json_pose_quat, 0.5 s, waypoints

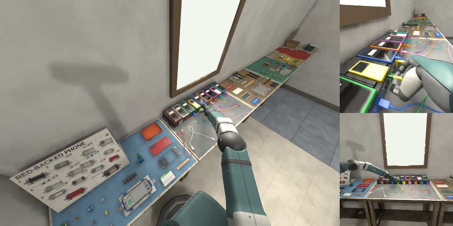R 622 598 56, -9 65 -75, 99 -2 -13, 0, tips 17 37 105, 18 55 109, 6 45 63. Base. Head 52 50. Camera -12 234 825, 40 51 -77, 79 -62 0
{"arm": {"position": [0.622, 0.598, 0.056], "rotation": [0.286, -0.684, -0.640, -0.203], "gripper": 0.000, "thumb": [0.017, 0.037, 0.105], "index": [0.018, 0.055, 0.109], "middle": [0.006, 0.045, 0.063]}, "base": [0.000, 0.000, 0.000], "head": [0.908, 0.873]}

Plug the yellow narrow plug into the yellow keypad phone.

{"arm": {"position": [0.623, 0.601, 0.056], "rotation": [0.288, -0.690, -0.638, -0.186], "thumb": [0.018, 0.044, 0.102], "index": [0.020, 0.048, 0.105]}}
